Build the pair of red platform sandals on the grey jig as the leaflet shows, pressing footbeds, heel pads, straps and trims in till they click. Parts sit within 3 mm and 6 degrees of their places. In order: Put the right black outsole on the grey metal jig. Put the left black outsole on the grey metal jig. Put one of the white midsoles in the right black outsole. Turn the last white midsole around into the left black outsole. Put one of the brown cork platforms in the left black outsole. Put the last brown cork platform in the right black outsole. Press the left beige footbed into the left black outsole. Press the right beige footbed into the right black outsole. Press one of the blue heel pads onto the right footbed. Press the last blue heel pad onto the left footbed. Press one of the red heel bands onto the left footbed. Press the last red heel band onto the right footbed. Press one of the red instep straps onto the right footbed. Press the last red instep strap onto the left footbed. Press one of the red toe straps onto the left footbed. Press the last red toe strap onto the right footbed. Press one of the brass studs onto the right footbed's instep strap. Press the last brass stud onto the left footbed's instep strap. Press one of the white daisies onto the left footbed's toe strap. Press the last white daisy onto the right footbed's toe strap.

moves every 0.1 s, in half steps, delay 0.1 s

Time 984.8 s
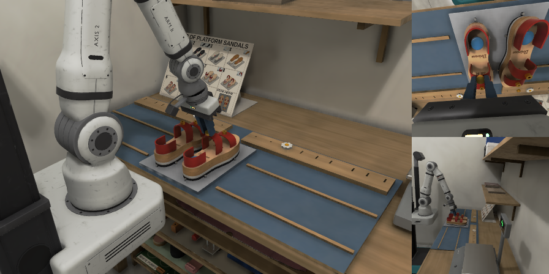C528 R500625487522594525425500566017e451490439

R500476500
R500474500
R500482500
hold
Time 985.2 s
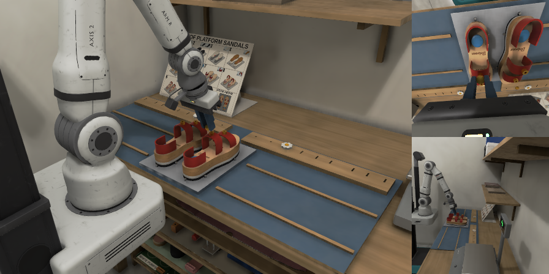C528 R500620487522594525425500566017e448489435

hold
hold
R500502500
R500506500
R500508500
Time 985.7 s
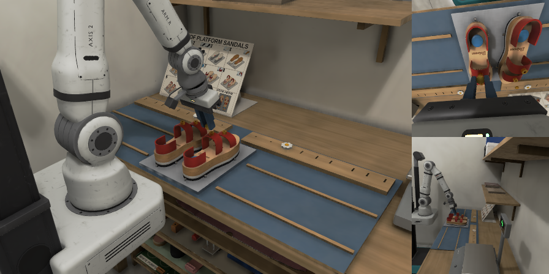C528 R500620487522594525425500566017e447489435

R498510498
R498510498
R500510500
R500508500
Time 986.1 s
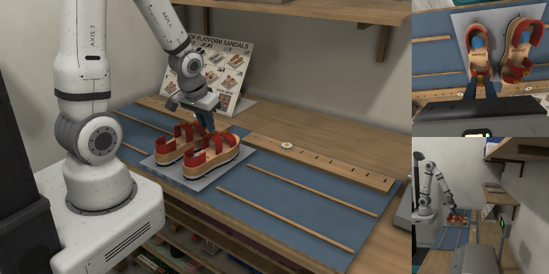C528 R500622487522594525425500566017e449490436

R500508500
hold
hold
hold
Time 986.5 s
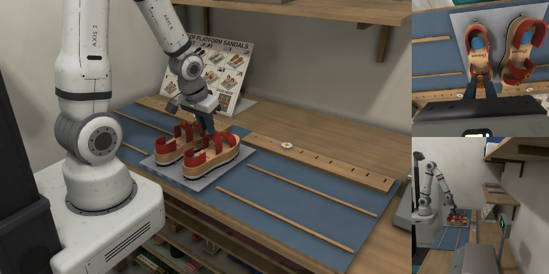C528 R500623487522594525425500566017e450490437

R500502500
hold
R500506500
R500506500
hold
